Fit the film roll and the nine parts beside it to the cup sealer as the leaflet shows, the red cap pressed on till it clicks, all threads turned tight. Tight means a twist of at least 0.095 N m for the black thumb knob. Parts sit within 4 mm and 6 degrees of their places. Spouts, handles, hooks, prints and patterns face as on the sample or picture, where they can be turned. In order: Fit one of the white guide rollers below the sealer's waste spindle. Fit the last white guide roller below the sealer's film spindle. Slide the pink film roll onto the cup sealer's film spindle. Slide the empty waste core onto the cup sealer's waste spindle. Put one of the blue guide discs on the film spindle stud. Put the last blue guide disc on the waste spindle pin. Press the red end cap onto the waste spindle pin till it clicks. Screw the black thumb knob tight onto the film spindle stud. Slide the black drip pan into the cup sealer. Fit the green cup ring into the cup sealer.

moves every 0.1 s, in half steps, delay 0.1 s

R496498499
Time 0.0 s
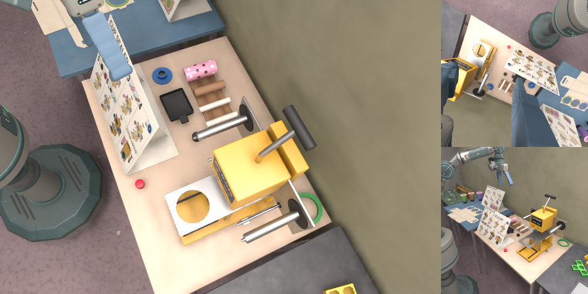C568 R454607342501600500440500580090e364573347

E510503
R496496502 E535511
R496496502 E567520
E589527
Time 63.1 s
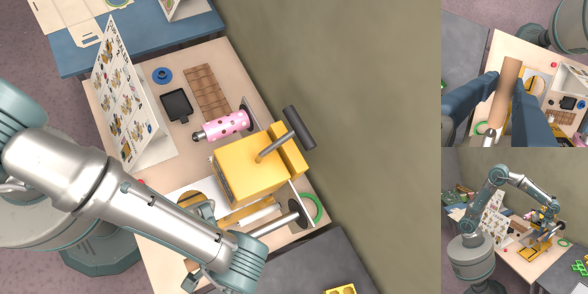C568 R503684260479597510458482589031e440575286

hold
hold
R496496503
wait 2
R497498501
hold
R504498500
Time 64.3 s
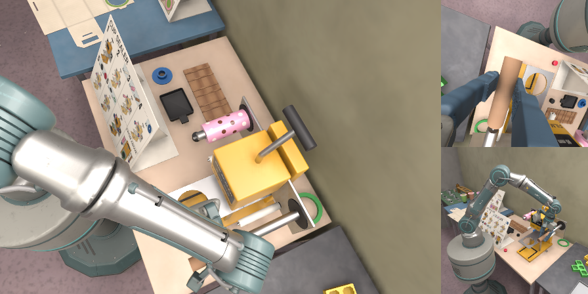C568 R506685260480597510458482589031e442576286

R519498512
R520498510
R525498513
R536496518
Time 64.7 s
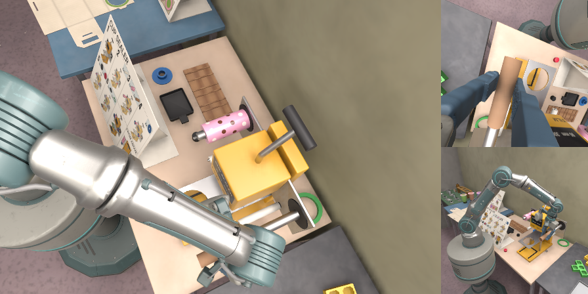C568 R511685262480597510458482589031e445578286

R547498523
R552498526
R554498527
R554498527499502497500
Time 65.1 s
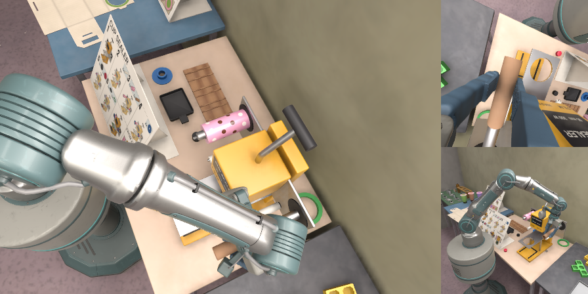C568 R521685267480597510458482589031e451582287

R555498528
R554498527
R554498526
R550498525
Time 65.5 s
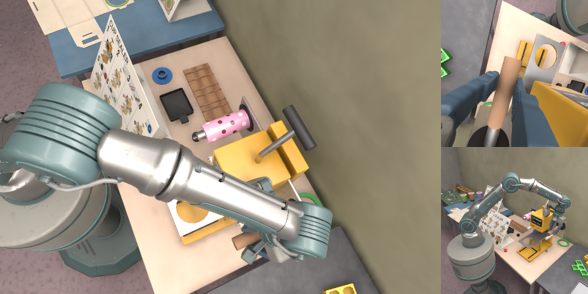C568 R531685272480598510459483590031e458588289

R545498522
R534498517
R522498511
R508498506
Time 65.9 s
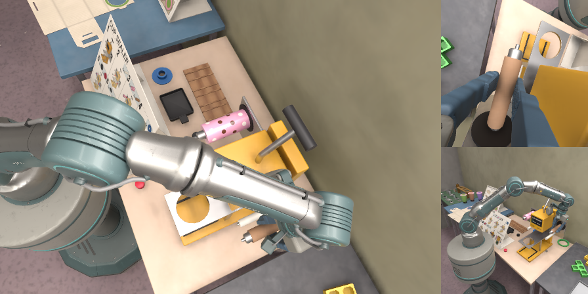C568 R541685277480598510459483590031e464595291

R501498503
hold
hold
R497498501500500500512
hold
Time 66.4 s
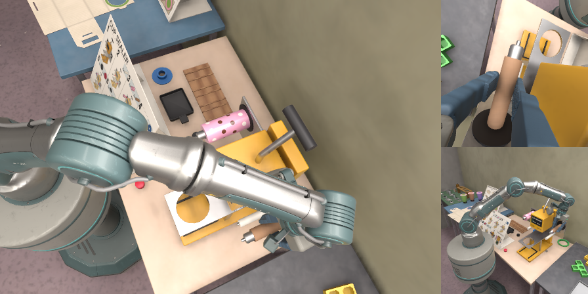C568 R542685277480598510459483590031e465596291

hold
hold
hold
hold
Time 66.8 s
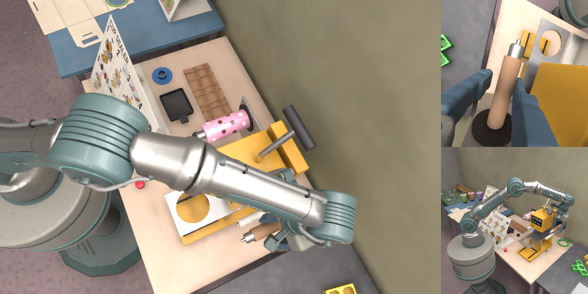C568 R542685277480598510459483590043e465596291

R498490499
R500478500
R503458499
R506436496
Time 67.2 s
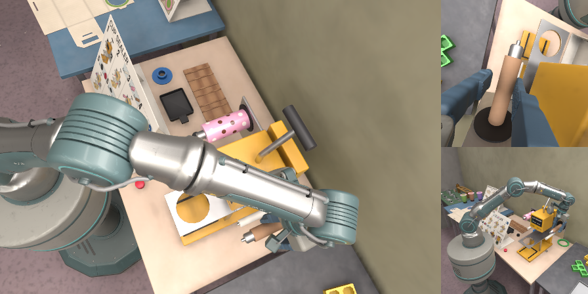C568 R542682277480598510459483590043e465596291

R496418503496496498504
R472412515491488500500
R450412533485480499500
R439416547482476500500
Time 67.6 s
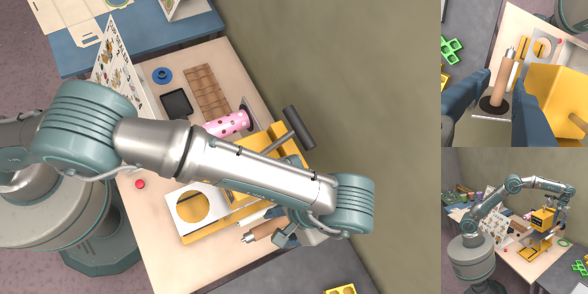C568 R540667278480598505455486588047e462592293

R439424559481474501500
R441434569479474503500
R445446578479476503500
R447454585480476503500
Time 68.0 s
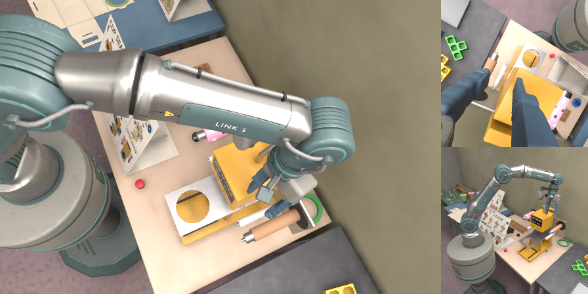C568 R529653291481597488440498580047e449578303

R451462591480474502500
R455470596479474503500
R469484602479472502500
R483496605479472501500
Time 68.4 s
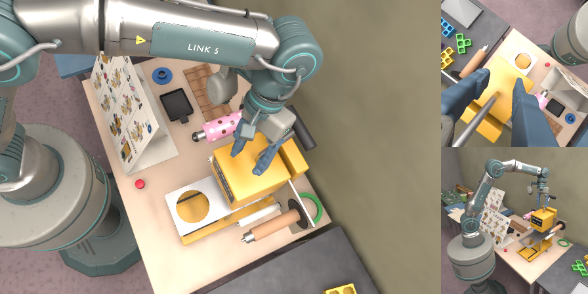C568 R520647309483594470427508567047e439570315

R503510603479472503500
R519522599480472504500
R537536593481470502500
R549542585481470501500
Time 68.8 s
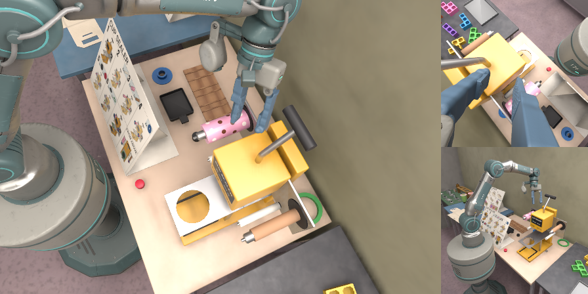C568 R522650330489588454414515549047e440573327

R556550575482472502500
R561558564482472501500
R559570555481472503500
R554580547481474502500
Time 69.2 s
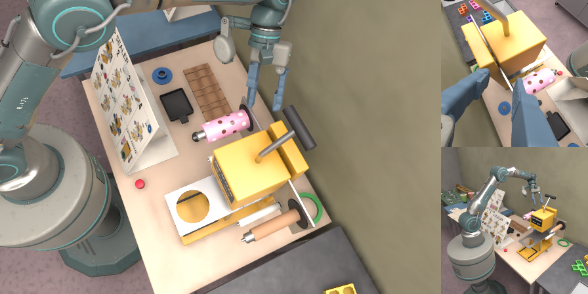C568 R534661344498581441406519529047e451585340

R545590537482476503500
R537596529482476505500
R527600522483476506500
R518606518483478505500
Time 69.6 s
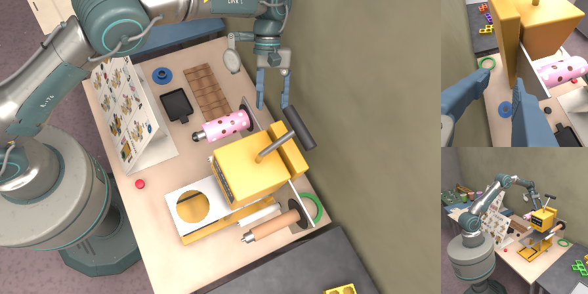C568 R543679352506573432402518511047e460601351

R510606514483478506500
R507608513483478506500
R506606511483478507500
R505608511485480506500
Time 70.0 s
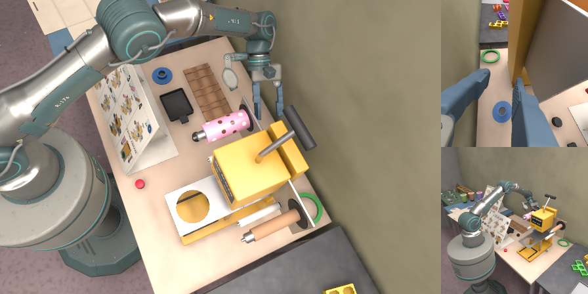C568 R546701355513564424401514494047e464615358

R503606510484480507500
R502608510484480506500
R504606508484480508500
R503604508485480507500
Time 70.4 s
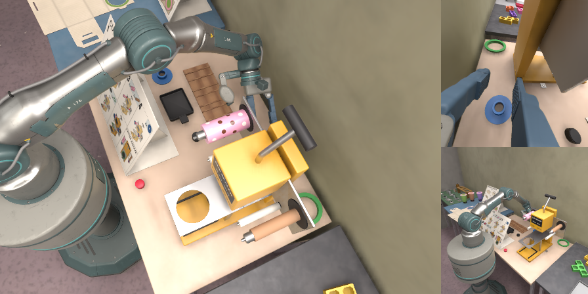C568 R547720357520557420402508481047e468632364

R501586506487482504500
R497560504491486502500
R499532502496492501500
hold
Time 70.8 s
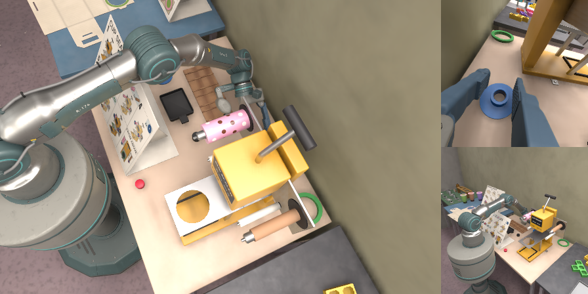C568 R547738359527550418405502470047e468648368

R498502499
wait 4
R499496497
hold
hold
R496496499
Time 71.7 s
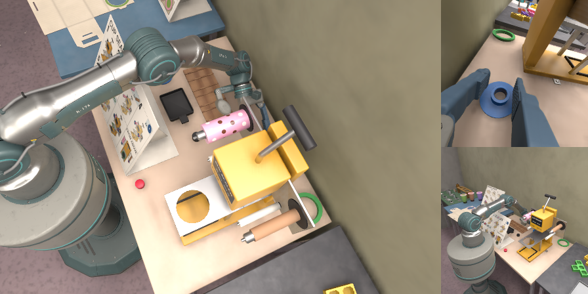C568 R548740359528550418405501468047e468650368

hold
hold
R499508497
R499518497499500502500
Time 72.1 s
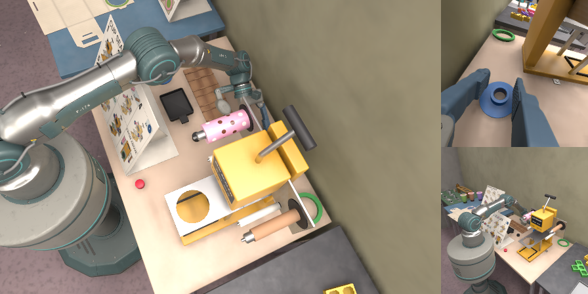C568 R548740359528550418405501468047e468649368

R497524497
R498520499
R498516499
R500510500
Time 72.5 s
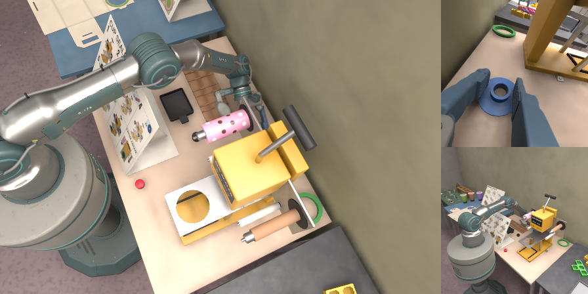C568 R548745359527550418405500468047e469654368

hold
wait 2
R498496499500500500483
hold
R498498499
